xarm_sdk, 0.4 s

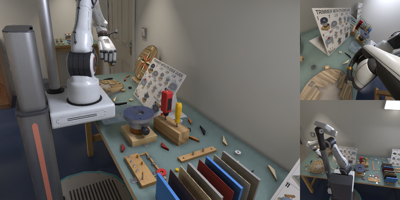R 323 406 1025, 2 8 -100, 4 -100 -8, 0, tips 25 50 154, 26 79 157, 9 64 89, -15 61 80, -31 59 72. Base. Camera -112 -1015 1434, 43 80 -41, 89 -45 4
arm.set_servo_cartesian([323.0, 406.3, 1025.1, -175.6, -1.1, 2.3])
arm.set_gripper_position(0)
arm.move_thumb(24.9, 50.1, 154.3)
arm.move_index(26.4, 78.9, 156.9)
arm.move_middle(9.1, 64.1, 88.7)
arm.move_ring(-14.7, 61.2, 79.5)
arm.move_little(-31.2, 59.1, 72.5)
base.move(0.0, 0.0, 0.0)

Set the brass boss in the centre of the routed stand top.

arm.set_servo_cartesian([302.7, 491.3, 947.9, -173.6, 0.4, 0.6])
arm.move_thumb(25.5, 55.8, 151.6)
arm.move_index(26.8, 74.5, 154.8)
arm.move_middle(9.2, 63.7, 89.1)
arm.move_ring(-14.6, 61.0, 79.3)
arm.move_little(-30.5, 59.1, 72.6)
base.move(-0.1, 0.0, 0.0)
